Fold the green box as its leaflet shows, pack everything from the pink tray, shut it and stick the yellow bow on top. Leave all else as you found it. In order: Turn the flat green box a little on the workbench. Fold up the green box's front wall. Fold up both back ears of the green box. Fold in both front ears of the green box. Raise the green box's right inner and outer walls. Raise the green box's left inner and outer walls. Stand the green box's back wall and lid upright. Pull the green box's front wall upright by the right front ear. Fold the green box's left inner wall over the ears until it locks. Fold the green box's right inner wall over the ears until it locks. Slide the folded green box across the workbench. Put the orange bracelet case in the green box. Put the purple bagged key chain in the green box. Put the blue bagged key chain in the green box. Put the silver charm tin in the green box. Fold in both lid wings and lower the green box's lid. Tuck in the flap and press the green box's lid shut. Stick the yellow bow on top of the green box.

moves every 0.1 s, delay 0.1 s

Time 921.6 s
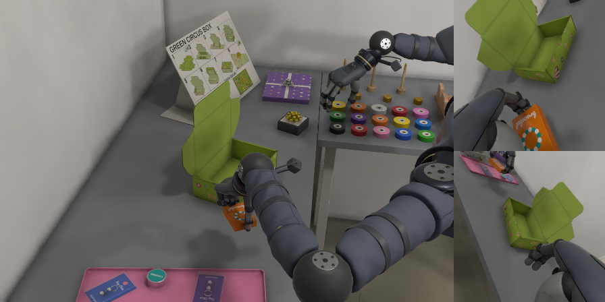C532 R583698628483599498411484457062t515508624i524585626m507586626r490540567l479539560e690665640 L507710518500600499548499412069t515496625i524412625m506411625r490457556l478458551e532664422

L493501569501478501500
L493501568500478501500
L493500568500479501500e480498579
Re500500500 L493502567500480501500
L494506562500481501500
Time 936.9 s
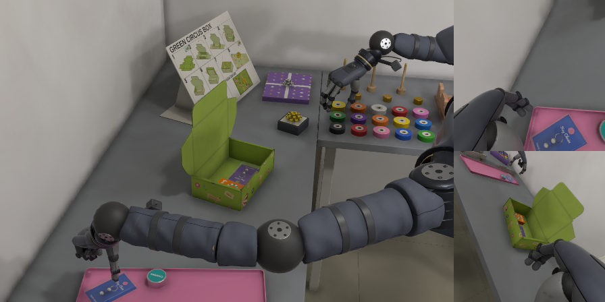C532 R583698628483599498411484456062t515508624i524585626m507586626r490540567l479539560e690664640 L434717477500600500562500422075t515498624i524408625m507408625r490460566l479461559e524669438

hold
hold
hold
hold
L502516501500501500500
L503531502500502500500
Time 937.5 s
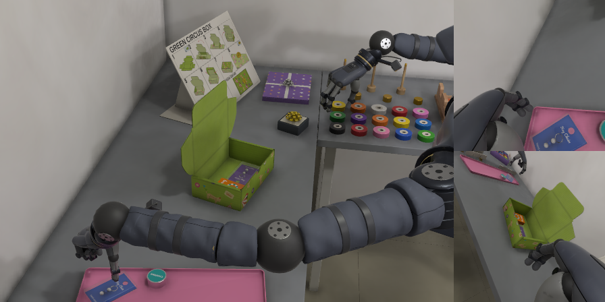C532 R583698628483599498411484456062t515508624i524585626m506586626r490540567l479539560e690664640 L434719477500600500562500422075t515498624i524408625m507408625r490460566l479461559e524670438

L503535502500502500500
L501530502
L501525501
L501520500
L500512500
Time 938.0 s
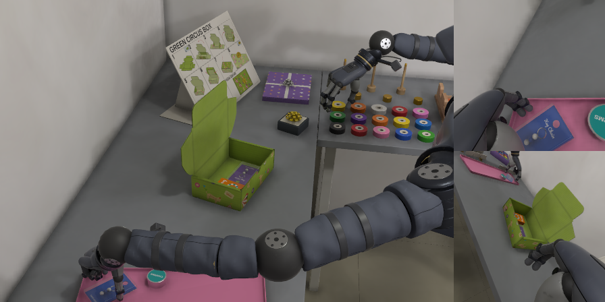C532 R583698628483599498411484456062t515508624i524585626m506586626r490540567l479539560e690664640 L435735478500600500561500421075t515498624i524408625m507408625r490460566l479461559e524677441

hold
hold
Lt500496500i500505500m500504500
Lt500488500i500513500m500512500
Li500513500
Lt500490500i500506500m500510500
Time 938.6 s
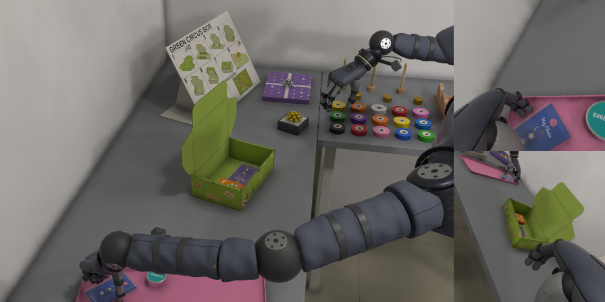C532 R583698628483599498411484456062t515508624i524585626m507586626r490540567l479539560e690664640 L435736478500600500561500421061t515492625i524416625m507415625r490460566l479461559e524678441

Lt500501500i500501500m499500500
Lt501495500i499503500m500502500r500500499
Lt501489499i499506500m500504499r500500497l501499498
Lt501484499i499507500m500506499
Lr500500497l501499497
